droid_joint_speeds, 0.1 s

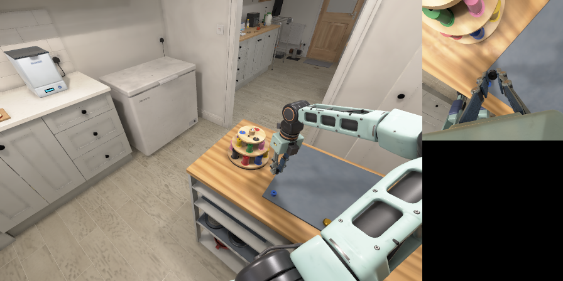R joints -98 -62 -107 103 -65 69 7, 436 -282 979, 0 -1 -100, 7 -100 1, 22. Torso joints 436. Base. Camera 1 115 1581, 74 -18 -65, -24 -97 0

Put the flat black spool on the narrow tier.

[-0.47, 0.04, 0.07, -0.60, 0.21, 0.34, -0.07, 0.87, 0.000, 0.000, 0.000, 0.00]
